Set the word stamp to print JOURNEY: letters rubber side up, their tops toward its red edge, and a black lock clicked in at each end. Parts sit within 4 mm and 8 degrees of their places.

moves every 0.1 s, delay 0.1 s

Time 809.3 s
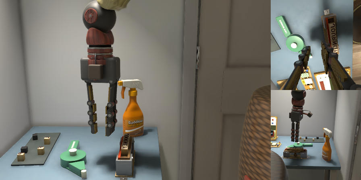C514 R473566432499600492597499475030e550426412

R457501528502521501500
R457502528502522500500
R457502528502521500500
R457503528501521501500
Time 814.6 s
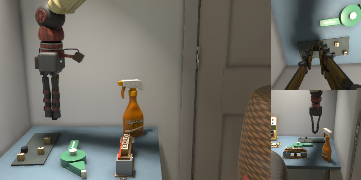C514 R439564462495600501489500401015e524445428

R551499485501538498500
R551498484502538497500
R550498484503538496500
R550499484504538496500
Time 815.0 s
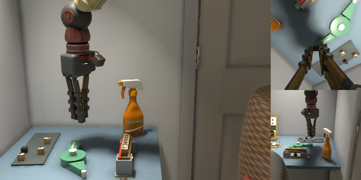C514 R460565456498600505437503422015e537433422

R550500484503538495500
R546500486502538494500
R540501488502537494500
R532502489502532494500
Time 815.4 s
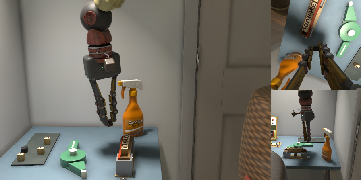C514 R480566450508599507406510468015e545427418

R526503491501526495500
R517502494500519496500
R511501497500512497500
R505500498
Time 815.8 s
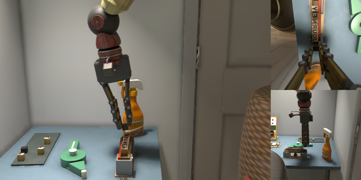C514 R490567447517599503401516502015e547426417

hold
R501498499500500500500
hold
R501499500
R501503500
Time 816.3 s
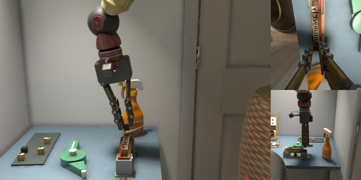C514 R490568446518598503402517505015e547426417

R500507500
R500508499
R501507499
R502503497
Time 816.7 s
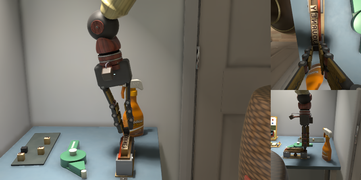C514 R490571447518598503402518505015e545428418

R502500495
R501498494
R501499495
R501501497
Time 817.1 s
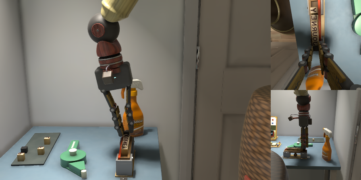C514 R490572445517598503402517504015e545428417

R501502499
R499501500
R498500500500500501500
R500499500500500505500
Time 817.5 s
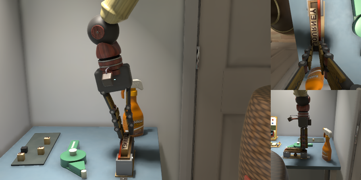C514 R490573445518598503402517504015e544429417

R502500500500500510500
R503500501501500513500
R503501501501500511500
R502500500500500506500
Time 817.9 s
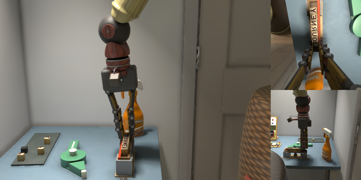C514 R491574445506600503400505504015e550426417

hold
R501500499
hold
R501501499500500501500
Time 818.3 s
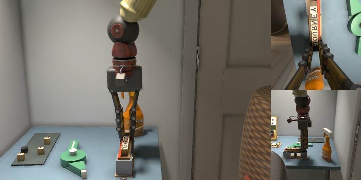C514 R491574445501600503400501504015e553425417

R501504499
R501507499
R501513499
R501517499
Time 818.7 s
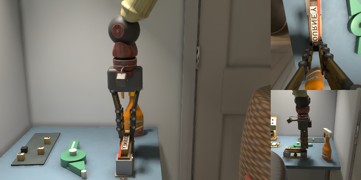C514 R491574445500600504400500504015e552426417

R501519498
hold
R501512499
R501505499
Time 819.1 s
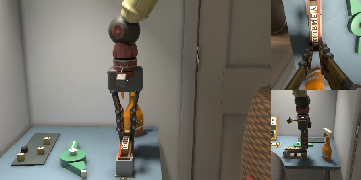C514 R491574445500600504400500504015e552426417

R501503499
hold
hold
R501500499
R500497499
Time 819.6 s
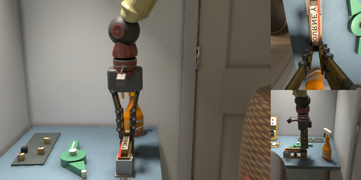C514 R491574445500600504400500504015e552426417

R500496499
hold
hold
R500496498500500500510
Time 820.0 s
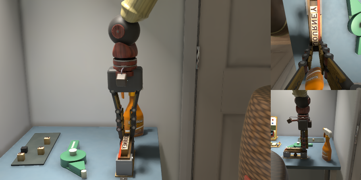C514 R491574445500600503400500504015e553425417

R500496499500500500508
hold
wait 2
R501497499
hold
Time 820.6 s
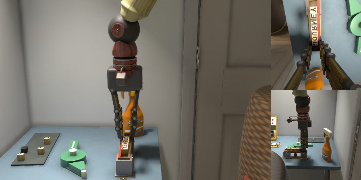C514 R491574445500600504400500504024e553425416

hold
R501496499
R501491499
R500483500
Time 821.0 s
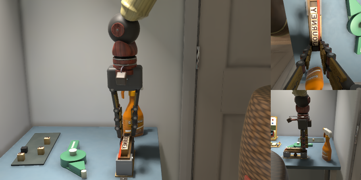C514 R491573445500600503400500504023e553425416

R500475500
R496476499500500500507
R489485499
R478495500
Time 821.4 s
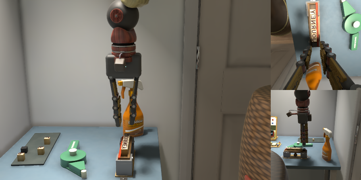C514 R490564445500600504400499504023e557420415

R467501500499499500500
R458504500499498500500
R452503500500497500500
R449502500500497500500
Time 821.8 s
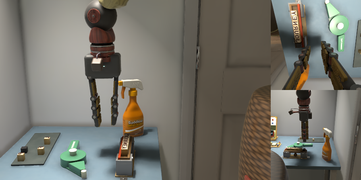C514 R474565445500600503400500502030e548424416

R448501500499497501500
R448503500499497501500
R449504500
R449506499500498502500
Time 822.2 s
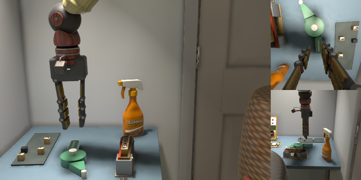C514 R451567445501600502400501498030e533434418

R449508499499497502500
R452509500499497501500
R456510500500497501500
R464510499500497502500
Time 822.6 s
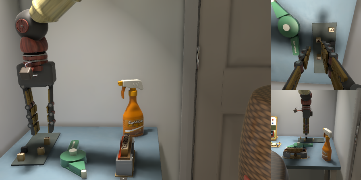C514 R430571446501600500400501494030e518448420

R472509499
R481507500500499501500
R488504500500499501500
R494502500
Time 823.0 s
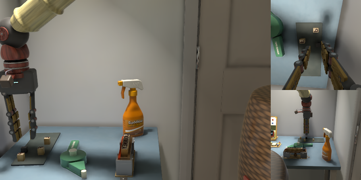C514 R418576445501600500400501491030e509459421

hold
hold
hold
R501502500500499500500
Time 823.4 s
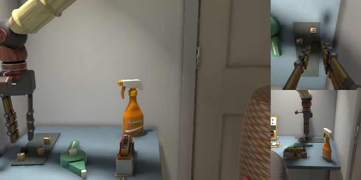C514 R417576445500600500400500491030e508461421

R501507500
R502512499500499500500
R501513499500499501500
R501511499500499501500
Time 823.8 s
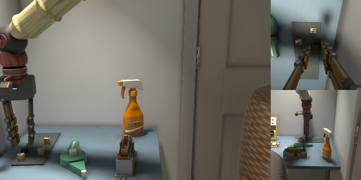C514 R417580445500600500401500490030e508463421

R501506500
hold
R502499499
R501498499500500500470
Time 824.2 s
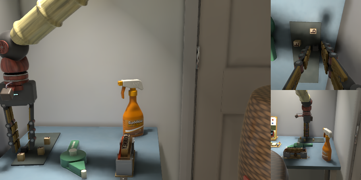C514 R417583446500600500401499489030e507465421

hold
hold
hold
hold
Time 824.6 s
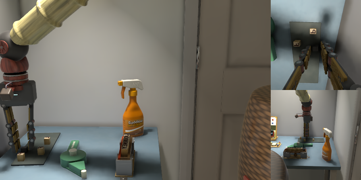C514 R417584446500600500401500489025e507465421

hold
hold
hold
hold
